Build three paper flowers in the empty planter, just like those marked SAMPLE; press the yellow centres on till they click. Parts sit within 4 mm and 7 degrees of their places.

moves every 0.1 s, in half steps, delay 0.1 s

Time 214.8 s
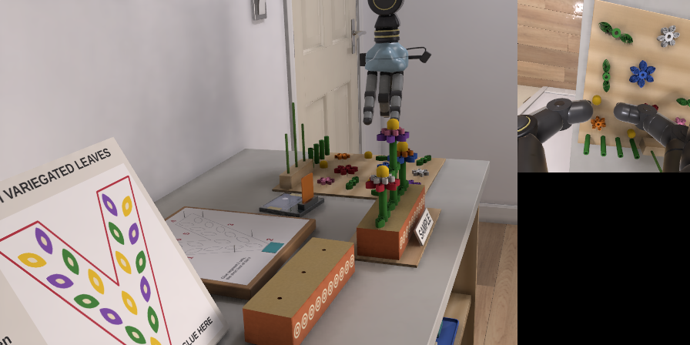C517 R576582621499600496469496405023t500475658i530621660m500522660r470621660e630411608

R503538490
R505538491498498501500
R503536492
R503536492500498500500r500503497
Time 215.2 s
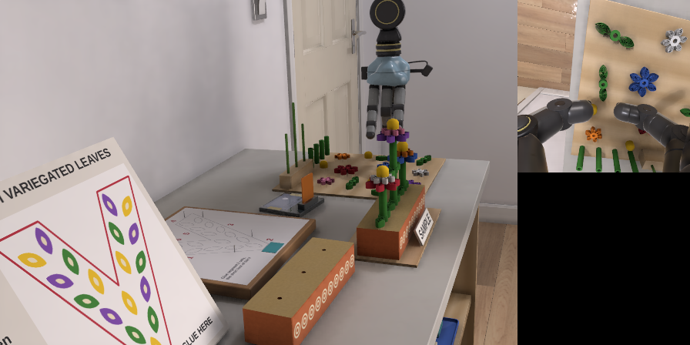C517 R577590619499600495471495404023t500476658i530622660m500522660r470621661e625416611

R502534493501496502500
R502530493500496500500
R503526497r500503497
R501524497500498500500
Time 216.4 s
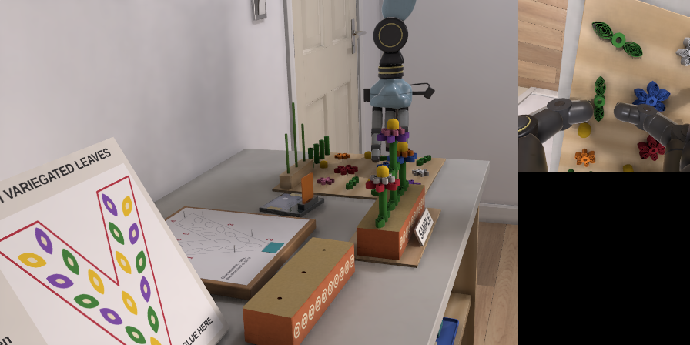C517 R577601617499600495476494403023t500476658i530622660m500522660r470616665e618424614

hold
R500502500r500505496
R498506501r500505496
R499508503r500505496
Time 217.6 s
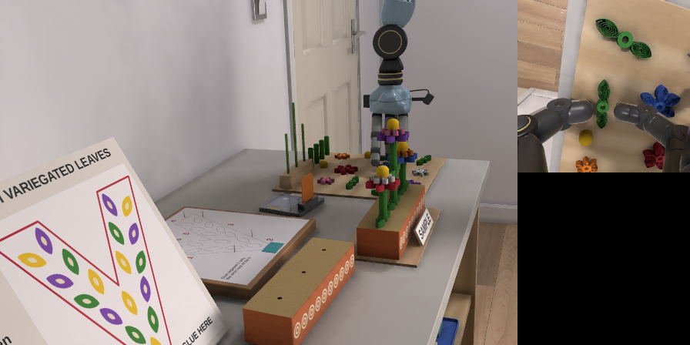C517 R577605618499600495476494403023t500476658i530622660m500522660r470624657e616427616

R500504500
R500504500
R500506500
R500506500
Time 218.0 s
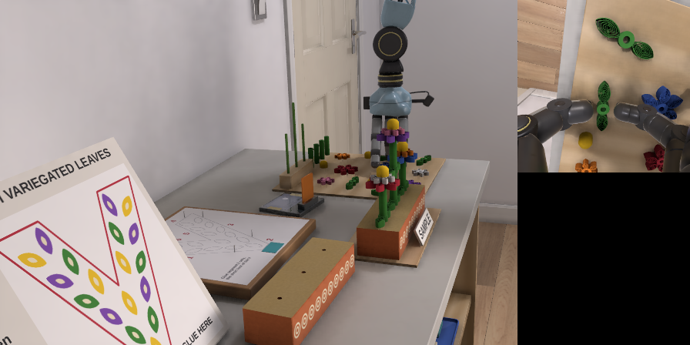C517 R577607618499600495476494403023t500476658i530622660m500522660r470624657e615428616

R500506500
R502506499
R501506497
R500500500
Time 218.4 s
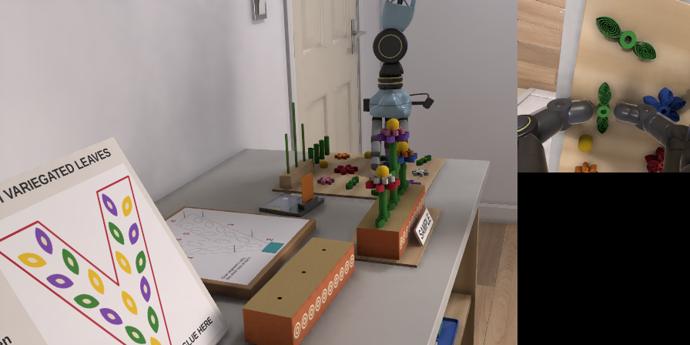C517 R577608618499600495476495403023t500476657i530622660m500522660r470624657e614429616

hold
R500500500
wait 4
R500502500
R502504499
R502506499
R500500500t500500501
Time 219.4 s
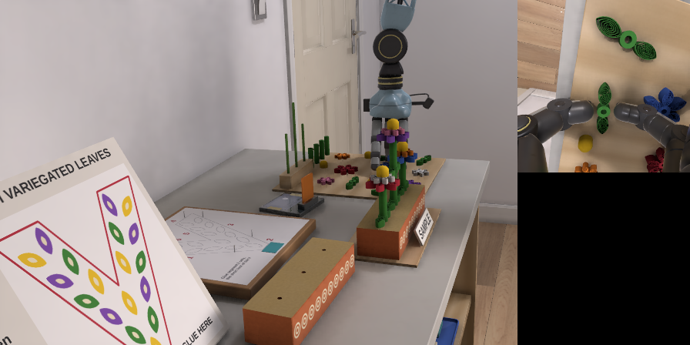C517 R577608618499600495476495403022t500476657i530622660m500522660r470624657e614429616

hold
hold
Rt500500501
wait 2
R497496499t500501501i500503497m500499500
R495492498t500504500m500496500
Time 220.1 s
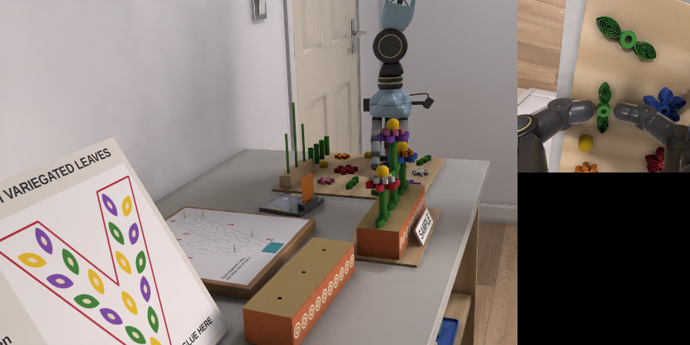C517 R577607618499600495476495403022t500476658i530622660m500522660r470624657e615429616

Rt500505500m500495500
Rt500505499m500495500
Rt500504500m500495500
Rt500503500m500495500
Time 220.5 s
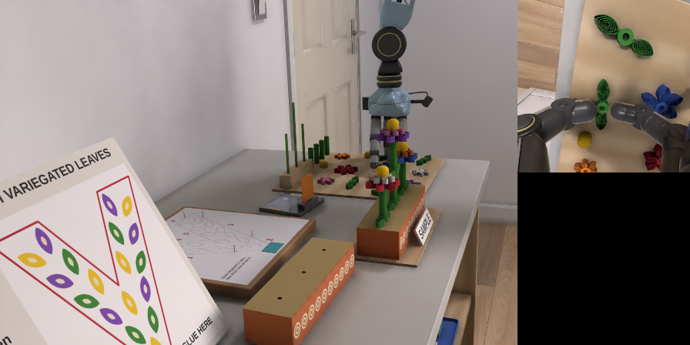C517 R577606618499600495476494403013t500481658i530621660m500517660r470624657e615428616

Rt500503500m500495500
Rt500499499m500499499
Rt500501498i500501499m500497498r500495504
Ri500498502r500493506
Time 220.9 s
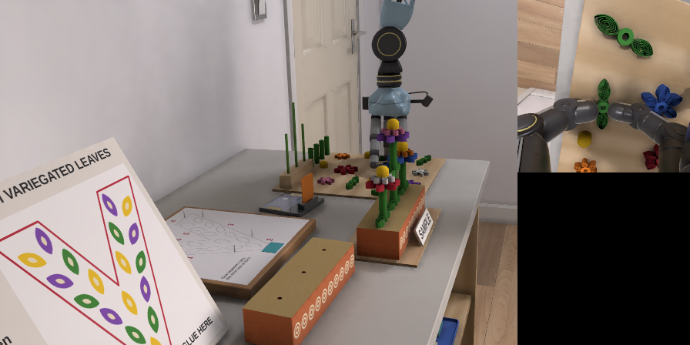C517 R577606618499600495476494403010t500481658i530621661m500515660r470624658e615428616

R500496500t500503499i500496503m500496499r500493506
R500480500500496500500i500496503r500492506
R500458500500492500500r500492506
R500428500500488500500i500495504m500496498r500492506
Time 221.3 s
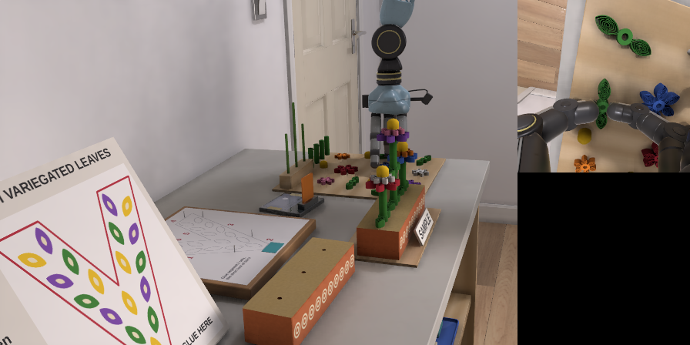C517 R576602618499600495479495402008t500482658i530616664m500514660r470614665e618425615

R500404500500484500500i500495504r500492505
R497386499498482501500t500503499i500496503r500495503
R495382493498482501500i500500499
R486384482497482499500r500498501
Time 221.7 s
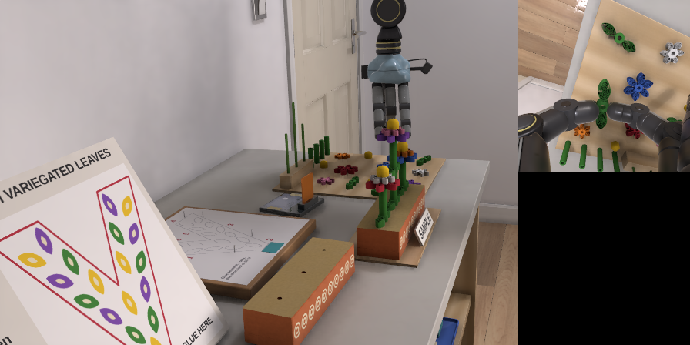C517 R576580618499600495491495401008t500482658i530610669m500514660r470607670e634411611

R479390468499482498500
R465402449499482498500
R457416433497482499500
R446436418497482499500
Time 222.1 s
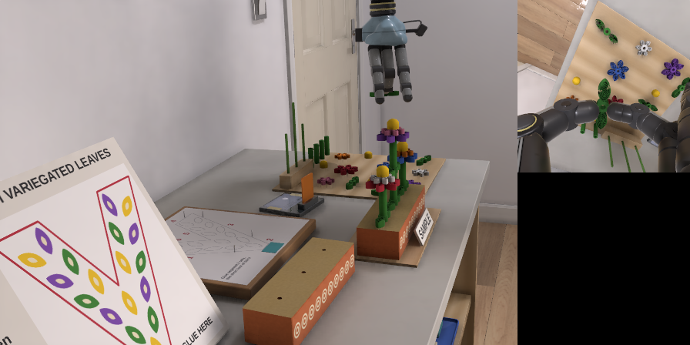C517 R570560608500600495503495400008t500482658i530608670m500514660r470605671e642401601

R440454407500482500500
R435470401500482500500
R435484399498482501500
R434492401497482499500
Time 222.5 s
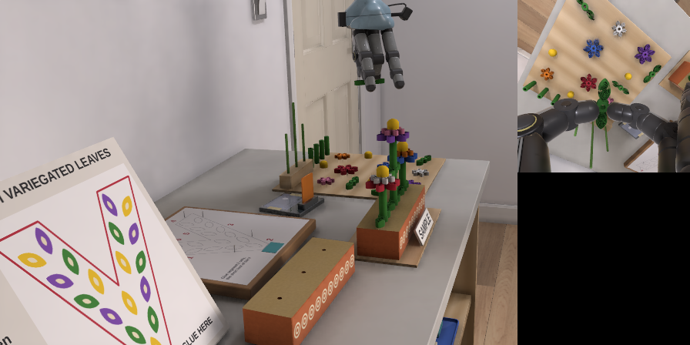C517 R557553588501600495516495401008t500482658i530608670m500514660r470605671e637400593

R434492401498482501500
R437492398500482500500
R439492395500482500500
R441494394498482501500
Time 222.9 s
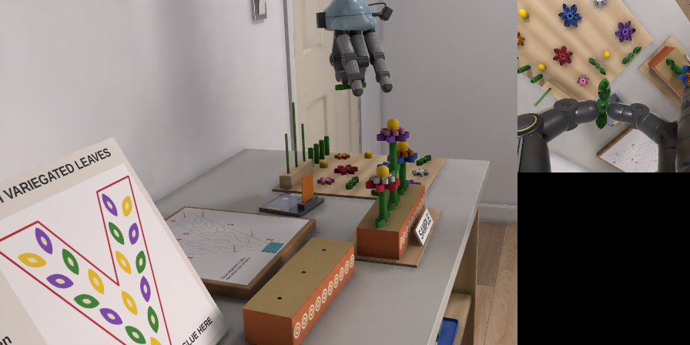C517 R544551568502600495529495404008t500482658i530608670m500514660r470605671e625403588

R447494392498482501500
R453492392500480500500
R459492389501482502500
R464492385499482503500
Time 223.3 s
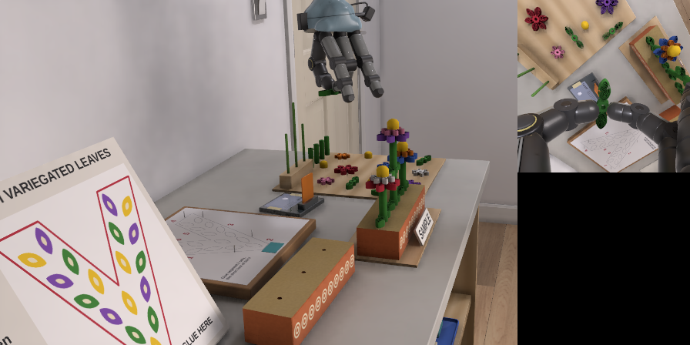C517 R534550545503600495541495409008t500482658i530608670m500514660r470605671e615407581

R470492385499482503500
R476492383498482501500
R482494382500482500500
R486492383500482500500
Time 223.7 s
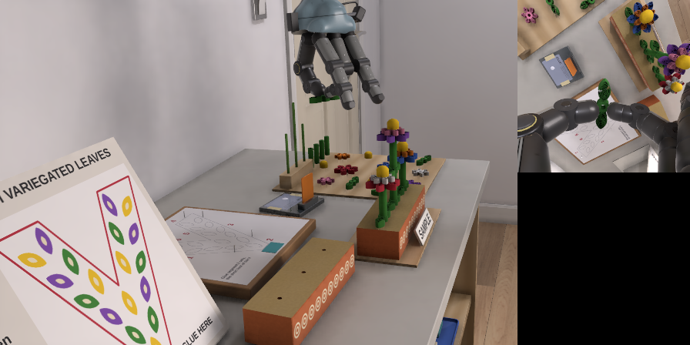C517 R528548521503600495553494415008t500482658i530608670m500514660r470605671e606411571

R490492381498482501500
R492492381498482501500
R492494381498482501500
R492500381501482502500
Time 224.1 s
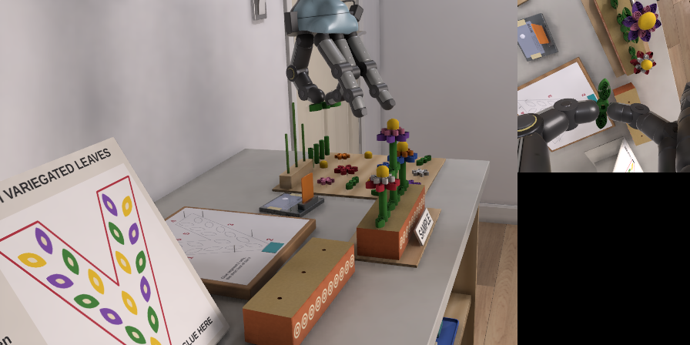C517 R526547496504600495563494423008t500482658i530608670m500514660r470605671e599415561

R491510383501482502500
R492528387498482501500
R493546395498482501500
R494572412500482500500
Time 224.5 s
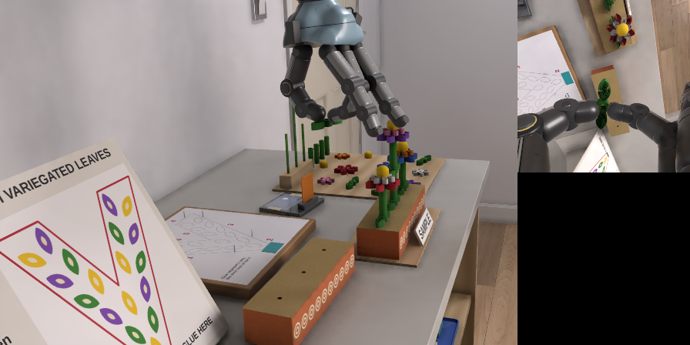C517 R524552473504600496573494432008t500482658i530608670m500514660r470605671e589423548

R496590431500482500500
R498608456498482501500
R499614475499482503500
R499616492499482503500
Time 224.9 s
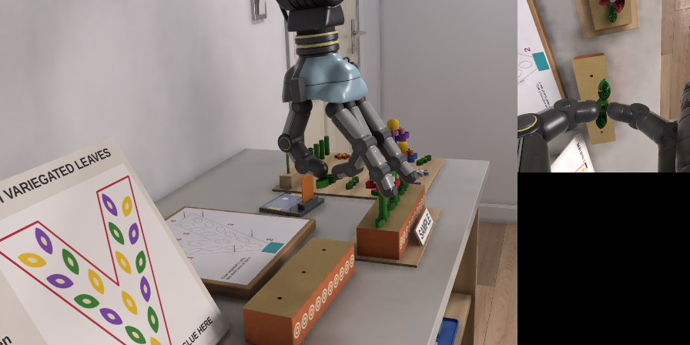C517 R523573462505600497581494441008t500482658i530608670m500514660r470605671e579437538

R501608497499482503500
R500586504498482501500
R501558504498482501500
R501528502
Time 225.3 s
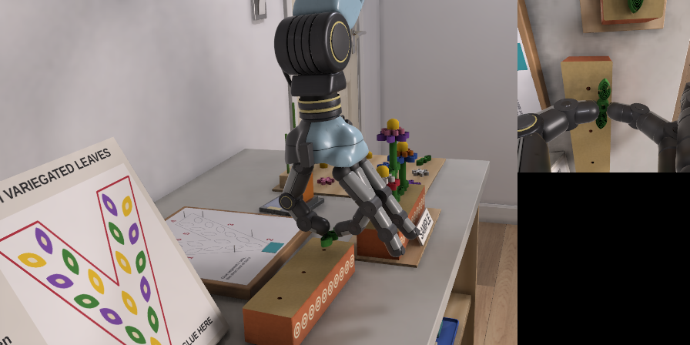C517 R523591462506600498588494453008t500482658i530608670m500514660r470605671e572449536

R502510499499496503500
R500500500
hold
hold
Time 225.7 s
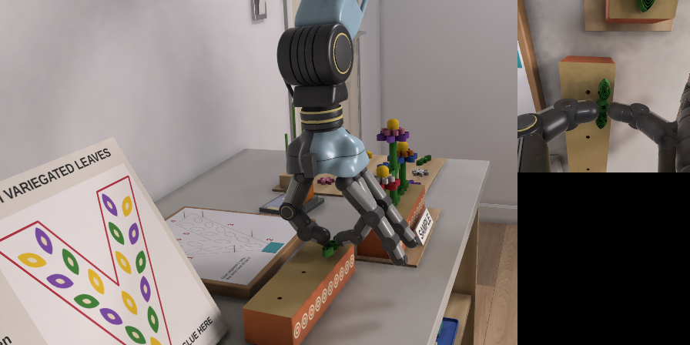C517 R523592462505600497589495454008t500482658i530608670m500514660r470605671e572449536

hold
R501498502
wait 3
R491506514500496500500
R480512527500494500500
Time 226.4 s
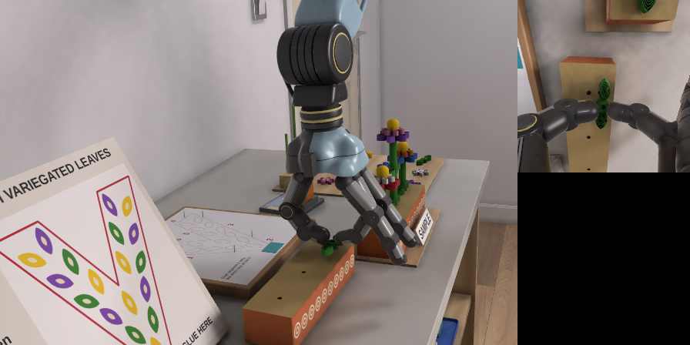C517 R523592463505600497589495455008t500482658i530608670m500514660r470605671e572450537

R480516525500494500500
R490514513
hold
hold
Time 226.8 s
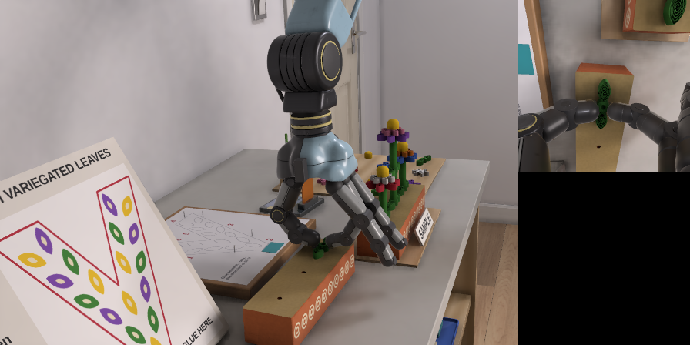C517 R520595466505600497590495458008t500482658i530608670m500514660r470605671e571452539

hold
Rt500501499i500503498m500498499
Rt500500501i500501500m500499500
Rt500499500m500501500
hold
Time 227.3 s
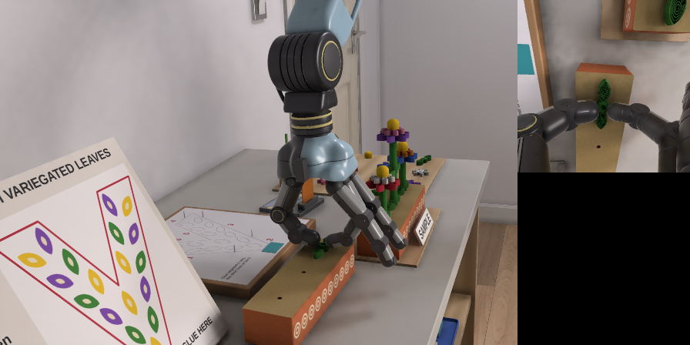C517 R520595466505600498590495457009t500482658i530608670m500514660r470605671e571452539

Rt500498500i500499500m500502500
R500498500t500498500i500501500m500502500
R501482502t500494500m500506500r500501499
R499460503500502500500t500494500i500508495m500507500r500510494
R497432510500504500500i500512491r500514491
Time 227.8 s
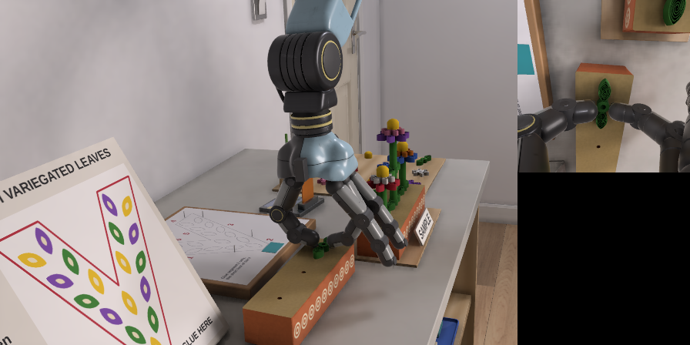C517 R520593466505600498590495457016t500479658i530609670m500518660r470606671e572450539

R495412519499506498500r500514490
R488404541499506498500i500509493r500510492
R482408559499506498500i500506494
R477422578499506498500r500504496
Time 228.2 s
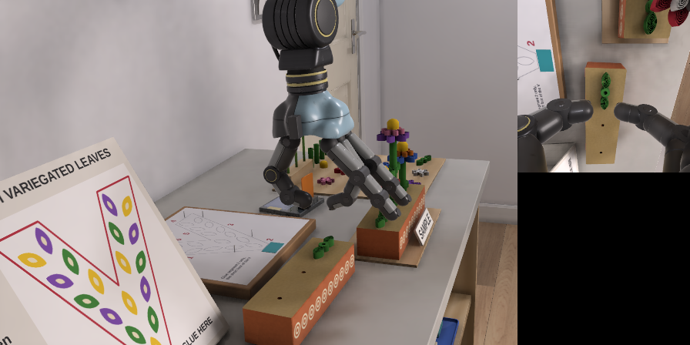C517 R519575472505600497589494454024t500475658i530621660m500522660r470622660e578438547

R473440590499506498500i500504497
R471458602499508498500i500503497
R469470607502508499500i500505496
R469480609502506499500
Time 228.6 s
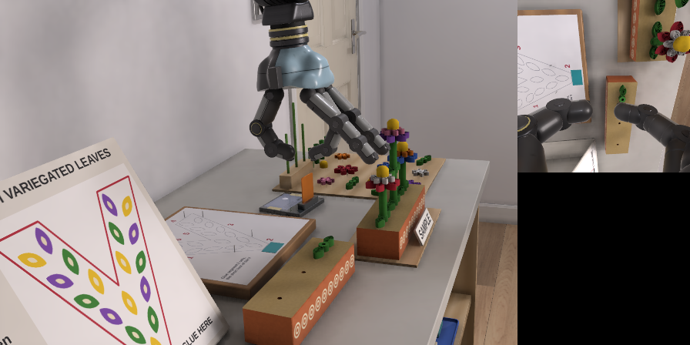C517 R513564491505600496586494449024t500475658i530623659m500523660r470624657e583433560

R469486609500506500500
R472488610499506498500
R477488612499506498500
R482488612502506499500
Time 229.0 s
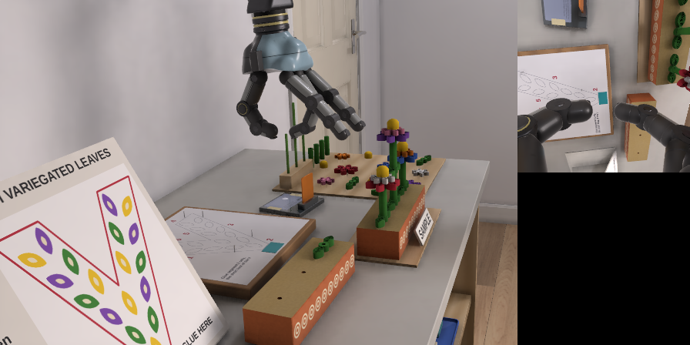C517 R507561513506600496584493446024t500475658i530625657m500523660r470624657e586432573

R489486614502506499500
R497486613500506500500
R503488613500506500500
R510488612500506500500
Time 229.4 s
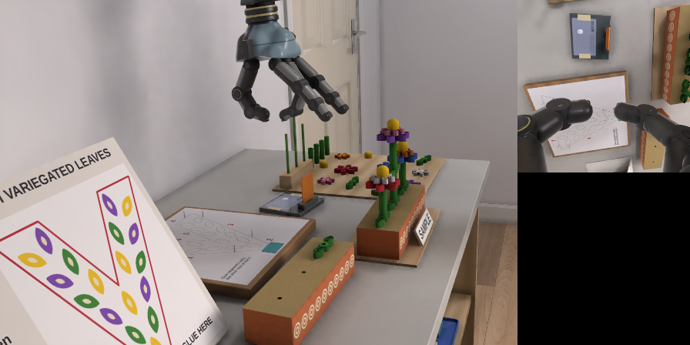C517 R506558537506600496582493443024t500475658i530625657m500523660r470624657e592429584

R516486612500506500500
R522486612500508500500
R528488611
R531490608501506497500e545488553
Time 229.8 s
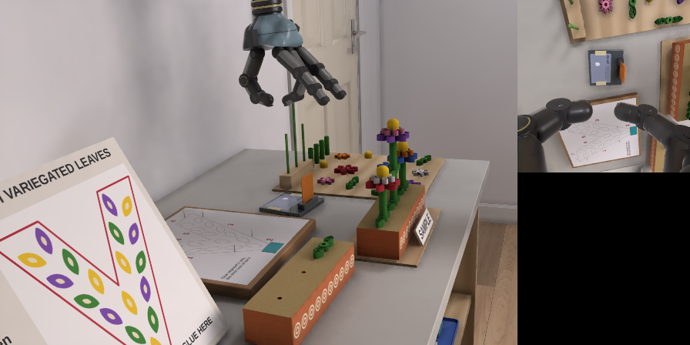C517 R509555560505600495579493439024t500475658i530625657m500523660r470624657e601426595

R533490607501506497500
R536496608499508498500
R537508606500506500500
R536528602500506500500
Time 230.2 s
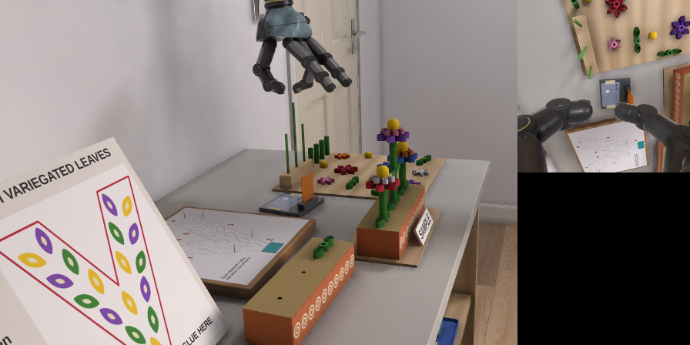C517 R517554582506600495576492435024t500475658i530625657m500523660r470624657e610424606

R530546593500506500500
R525568574499506498500
R515580550499506498500
R508574525502506499500
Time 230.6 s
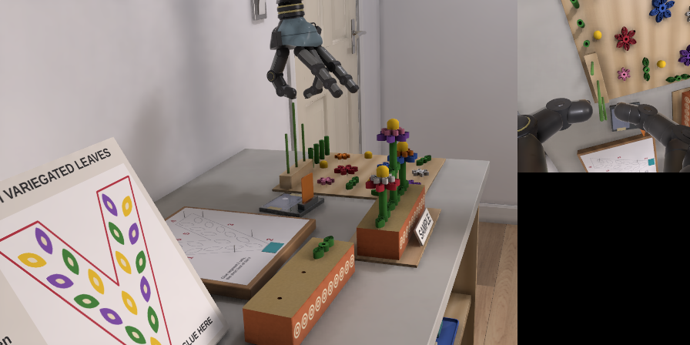C517 R523565600506600494573491433024t500475658i530625657m500523660r470624657e611430614

R504554509502506499500
R503526501
R500508500501502502500
hold
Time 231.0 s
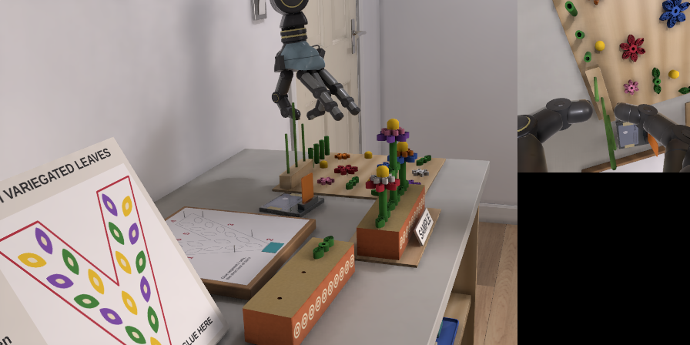C517 R523575602506600494571491430024t500475658i530625657m500523660r470624657e609433615

hold
hold
hold
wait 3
R499524503t500504500m500497500
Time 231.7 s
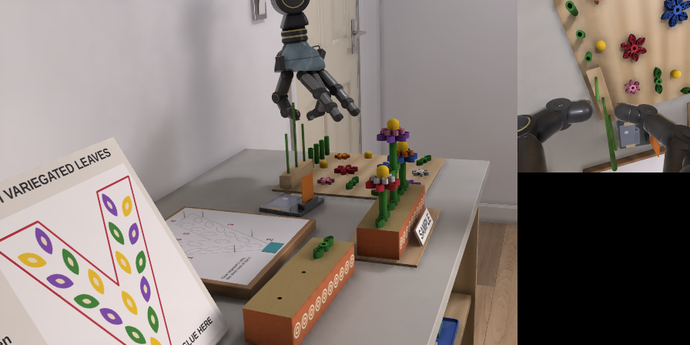C517 R523574602506600494571492430024t500475658i530625657m500523660r470624657e609433615

R496546506t500505500m500495500
R496554506t500505500
R497540503t500504500m500495500
R501520502t500503500m500495500
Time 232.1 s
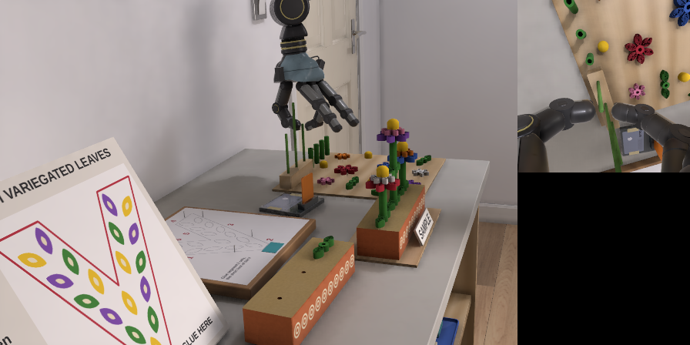C517 R523583603506600494571492430016t500479658i530625657m500518660r470624657e605439617

R500506500t500503500m500495500
R500500500500500500500t500504500m500495500
Rt500504499m500495500
Rt500505499m500495500
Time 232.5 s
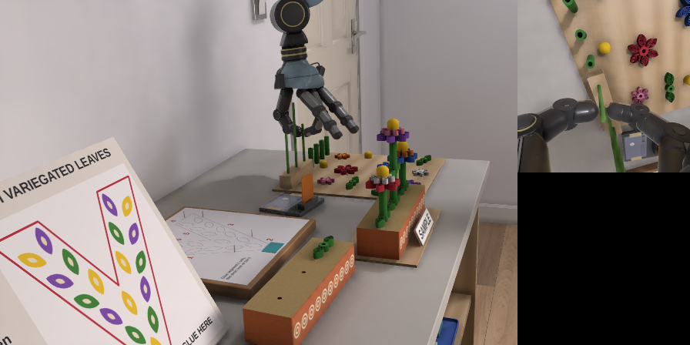C517 R523585603506600494571492430007t500482659i530625657m500513660r470624657e605439617

Rt500505499m500495500
Rt500500499m500498499
Rt500502498i500496504m500494496r500497503
R500496500t500505496i500493506m500490493r500494505
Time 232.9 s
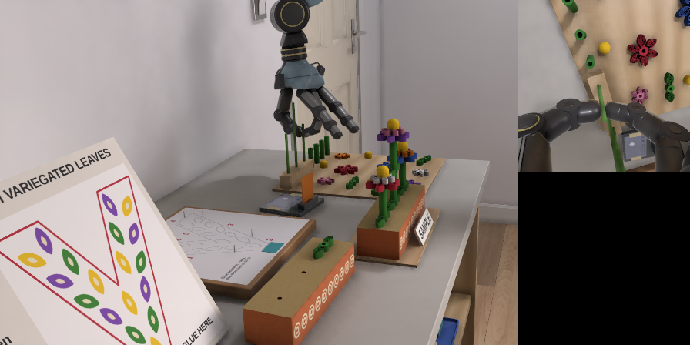C517 R523584603506600494571492430002t500484658i530625657m500510661r470624657e605439617

R500482500t500506496i500493506m500490493r500493506
R500464500t500507496i500492506m500489494r500492506
R500448500i500492506m500490495r500492506
R500436500i500492506r500492506
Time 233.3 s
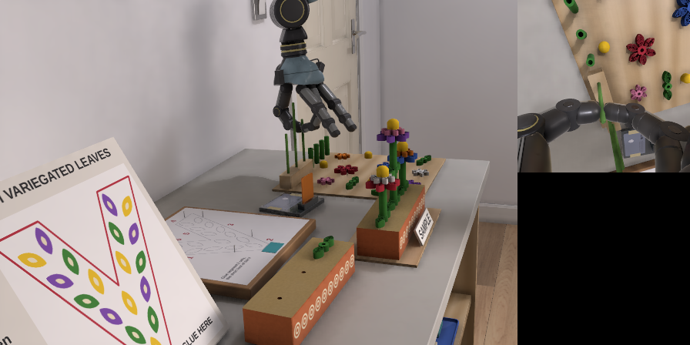C517 R523580603506600494571492430000t500485657i530616664m500509659r470616663e607436616

R500418500t500506497i500492505r500492505
R502402493500498500500i500492505r500492505
R502394484500496500500i500492505r500492505
R503396469i500492505r500492505
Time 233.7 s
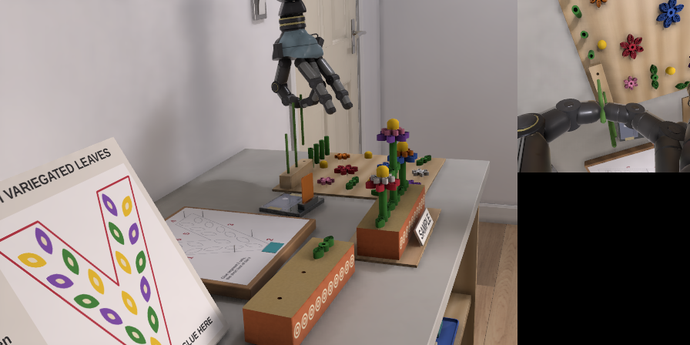C517 R523562602505600494571492430000t500485657i530607670m500509659r470607670e615425612

R506406448499498498500r500492504
R508420426499498498500r500493504
R509444408499496498500
R511464397r500496502
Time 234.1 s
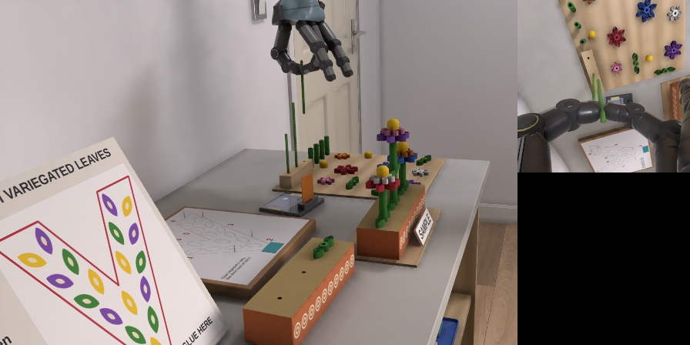C517 R524544590505600494573492432000t500485657i530600675m500509659r470598675e619415604

R513486392499498498500
R512500388499498498500
R511510386
R508512389500496500500
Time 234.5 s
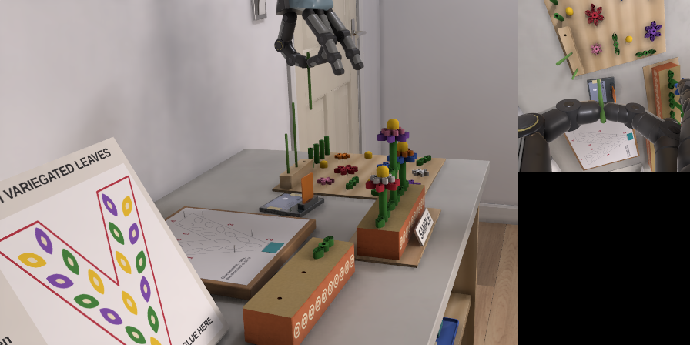C517 R526541567506600495574492433000t500485657i530600675m500509659r470595677e617412594

R508512388
R506512388
R501514388498498501500
R498514389498496501500
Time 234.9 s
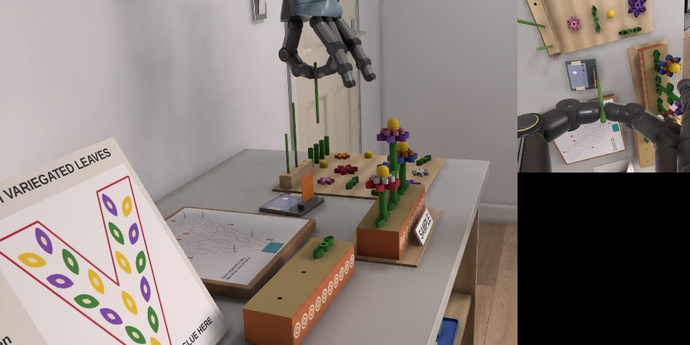C517 R527544544506600495575492434000t500485657i530600675m500509659r470595677e611412585

R495512388
R492512387500498500500
R490514388500498500500
R487514389
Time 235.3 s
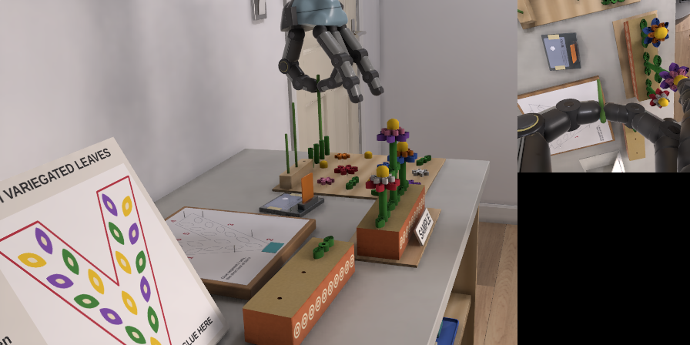C517 R526547521506600495576492435000t500485657i530600675m500509659r470595677e602415574

R483512391498496501500
R482514389
R480516390
R480520390500498500500
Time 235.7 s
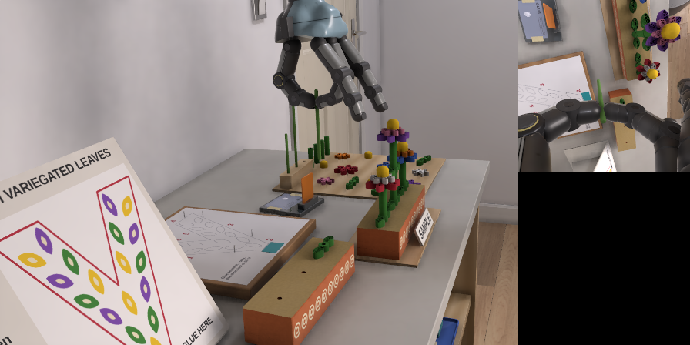C517 R522550498507600495577492437000t500485657i530600675m500509659r470595677e593421562

R480526394500496500500
R481538398
R482552410499498503500
R487562428499498503500
